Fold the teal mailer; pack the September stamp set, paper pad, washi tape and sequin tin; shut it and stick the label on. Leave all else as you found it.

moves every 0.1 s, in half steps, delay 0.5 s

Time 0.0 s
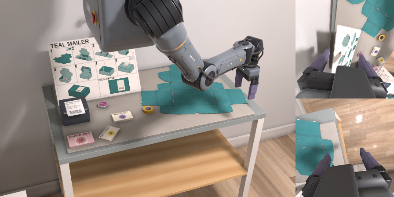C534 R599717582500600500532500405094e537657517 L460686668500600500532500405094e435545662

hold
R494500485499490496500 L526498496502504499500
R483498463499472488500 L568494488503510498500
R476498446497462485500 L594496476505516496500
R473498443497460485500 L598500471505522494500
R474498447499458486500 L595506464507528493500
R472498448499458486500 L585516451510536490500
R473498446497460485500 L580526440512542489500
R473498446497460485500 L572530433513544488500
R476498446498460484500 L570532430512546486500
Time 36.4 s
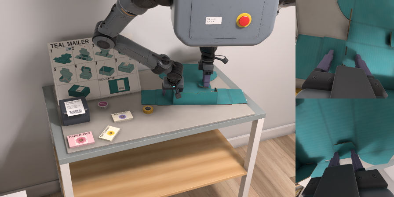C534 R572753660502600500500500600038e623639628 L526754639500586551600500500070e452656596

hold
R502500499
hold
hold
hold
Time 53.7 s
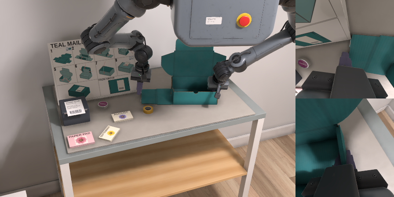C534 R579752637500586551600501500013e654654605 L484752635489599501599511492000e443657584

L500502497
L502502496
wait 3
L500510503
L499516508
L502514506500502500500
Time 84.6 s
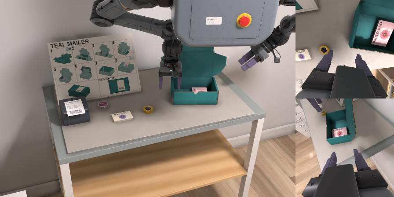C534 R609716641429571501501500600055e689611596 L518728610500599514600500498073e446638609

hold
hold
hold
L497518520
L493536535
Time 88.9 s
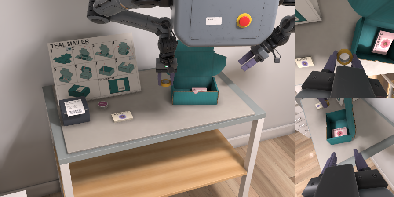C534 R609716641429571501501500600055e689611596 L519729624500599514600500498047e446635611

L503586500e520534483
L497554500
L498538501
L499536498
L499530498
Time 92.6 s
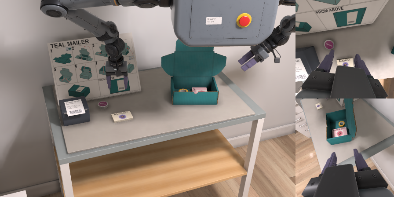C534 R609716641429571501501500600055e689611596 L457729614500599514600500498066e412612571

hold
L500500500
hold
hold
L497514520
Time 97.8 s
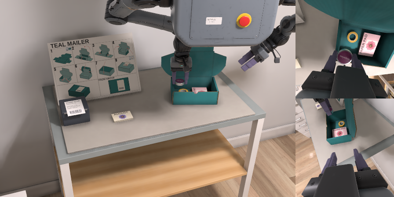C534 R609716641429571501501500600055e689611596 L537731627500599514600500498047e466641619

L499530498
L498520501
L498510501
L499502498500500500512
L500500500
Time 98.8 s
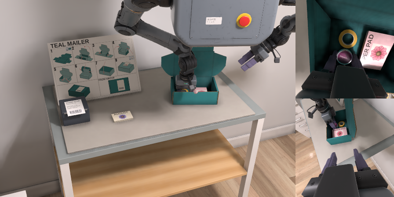C534 R609716641429571501501500600055e689611596 L541755627500599514600500498047e474650615

R484502539498500528500 L500504500
R482502550501500532500 L499506498
R484502556502500530500 L499508498
R487502567500500520500
R486500572499500508500
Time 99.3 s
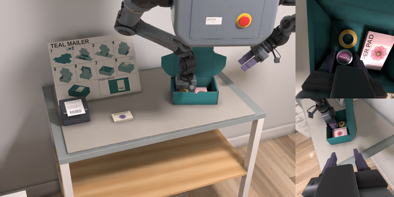C534 R609716641428570501501500600055e689611596 L541755628500599514600500498059e474650615

R471498563
R454500546
R438502523
R432500502
R455500476
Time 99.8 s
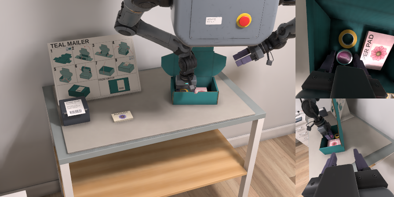C534 R605717658414550501501501600055e682621604 L541755628500599514600500498059e474650615

R484500457e517494485
R495500452e521490482
R486500453501500502500e515496487
R473500460
R464500464
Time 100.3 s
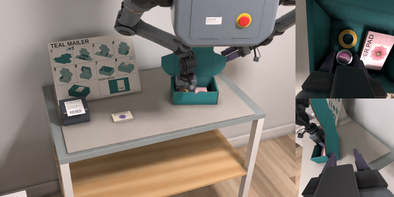C534 R590717665413550500501501600055e673625611 L541755628500599513600500498059e474650615

R454500474
R445500486500498500500 L499510498
R443498497500494500500
R446498500498492501460
R447500506500492500460
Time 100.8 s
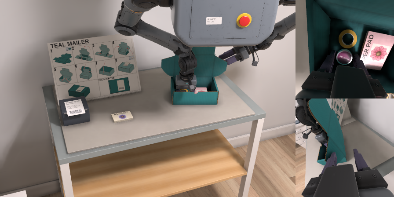C534 R586717654414550501501500600055e677624608 L541755628500599513600500498059e474650615

R451500508500490500460
R470498507
R490500503500498500460
R500502500500500500467
L499502498
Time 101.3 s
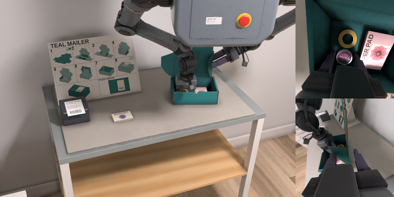C534 R572717651413550497496500600055e672627612 L541755628500599514600500499059e474650615

L499464498
L499420498500500500491e480472517
L498396504e480460524
L495398504502506499481e479458522
L480416507506528495500
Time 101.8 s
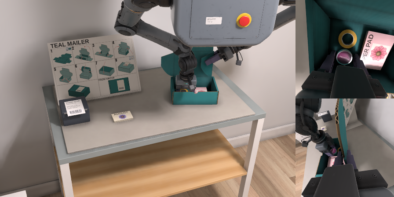C534 R567717653414550493492500600016e667628615 L541755628500599514600500499059e474650615

L462436513509550491479
L451458514512562489500
L451476514512568486490
L451484514512568486500
L452486515512568486490e410452451
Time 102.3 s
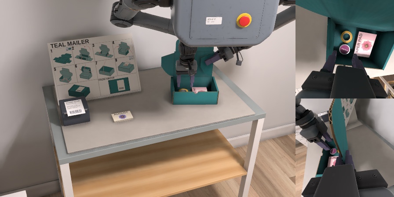C534 R567717652414550493492500600009e667628615 L540733628503599515600498494044e469643619

L452486512514568485500e426452452
R500500500 L449484512514570485491
L448484510514570485500
L451486511514568485500
L450486509513568488500
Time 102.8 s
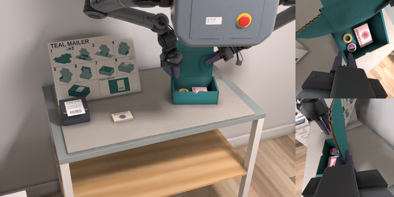C534 R567717653414550493492500600009e667628615 L527724632524596518578492438013e443630612

L453486507512564489500
L469492505507540493500
L490498503
hold
hold
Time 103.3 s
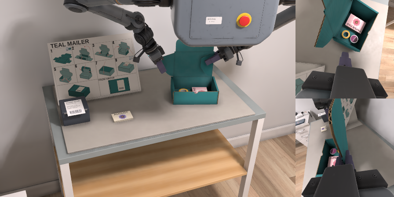C534 R567717652414550493492500600009e667628615 L514720635545589507523496403000e427619600

hold
hold
L489494518501500484500
L477488539502498472500
L468486551501498467500
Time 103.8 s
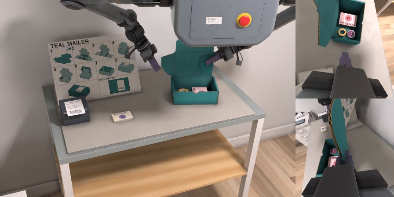C534 R567717653414550493492500600009e667628615 L508718636550587499499500400000e424616598

L472486557500500470500e501502502
L481492566500500480500e515500524
L496496572500498490500
L518498566
L539500551
L559500527
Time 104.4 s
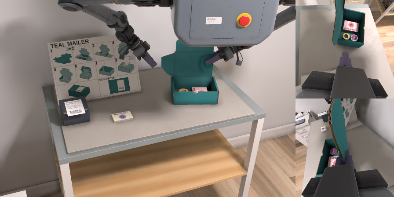C534 R567717653414550493492500600009e667628615 L503716644566575500500500400000e423616595

L566500502
L547500476
L520500456
L510500449
L518500450
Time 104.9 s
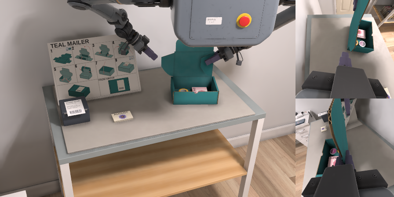C534 R567717653414550493492500600009e667628615 L508715661571571500500500400000e430618604

L533500457
L544500466
L554500478500502497500e514508512
R497500500503502500500 L552500487
R496502491514502499500 L534504485
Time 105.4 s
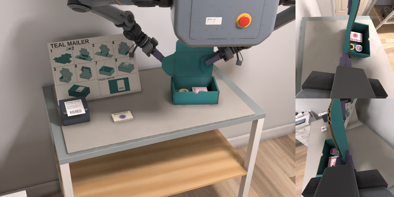C534 R567717652414550492491500600009e667628615 L517715652570571501501500400000e429620603

R496502481527502500500 L514510475
R496506474534502500500 L506514471
R497506475534500500500 L503518470
R497508475534500500500e515504484 L500520473
R495510476534500500500 L500520473
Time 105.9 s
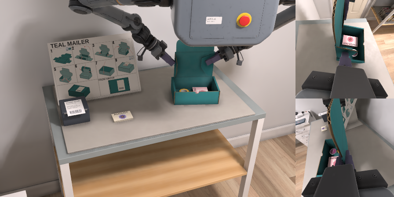C534 R568717652414550494492498600009e667628615 L528715645571571500500500400000e431622603

R495512476534500500500 L501522474
R495514476534502500500 L502524476
R496516478534502500500 L502526479
R495516479534500500500 L500526480
R496518481533500501500 L500528483
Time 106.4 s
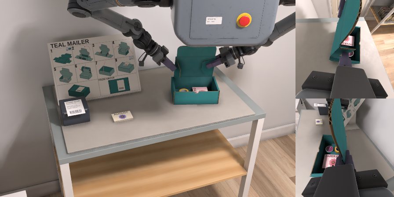C534 R568718646414550510492468594009e673628610 L528719637571570500500500400000e430624601

R496520481533500501500 L501528484
R496520481533500501500 L501528484
R495520484532500499500e487530489 L498526487e507508503
R495512489520500500500e488518497 L485506489
L468484493
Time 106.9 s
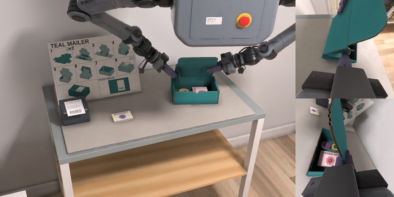C534 R568722640414544525492439579009e675633604 L528725631571570500500500400000e429628599

L459474495
R500502500 L459470495
R500506497504500499500 L474442504
R499508496510500500500 L489414513501500502500
R499510496512500499500 L509418506512498506500
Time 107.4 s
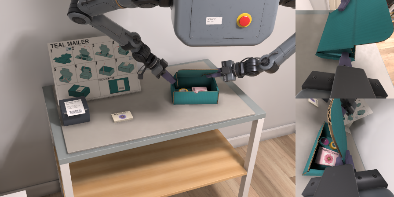C534 R567725636414536535492422562009e673640600 L526729628571570500500500400000e430630598

R499508496510500500500 L527440490524498510500
R500506497 L541464478531498509500
L546478474535498511500
L547484469537498513500e504518499
L549486469535496511500
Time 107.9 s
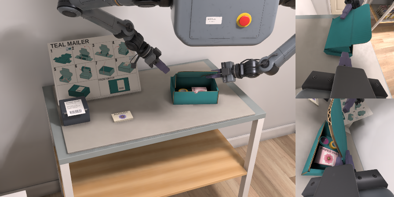C534 R567726636414534537492419558009e672641600 L519714629570571502500502400000e422620592

L562490473531496509500
L577496474524498510500
L592504480515498507500
L595510488e573566553
L561508495e549536536
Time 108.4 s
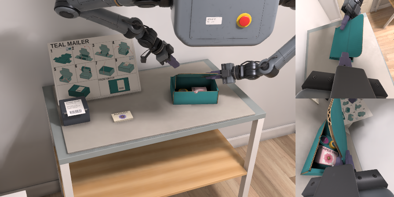C534 R567727636414533538492417555009e672643599 L531705622562574526500533406000e420620588

L519504499
hold
hold
L499516488
L499532478499502498500
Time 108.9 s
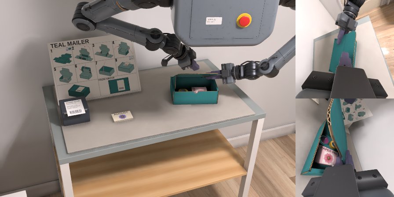C534 R567727636414533538492417555009e672643599 L551706617557572539500547412000e434637597

L499542478
L498544487
R500500500500502500500 L498548497
L499550508
L500546520e516510508
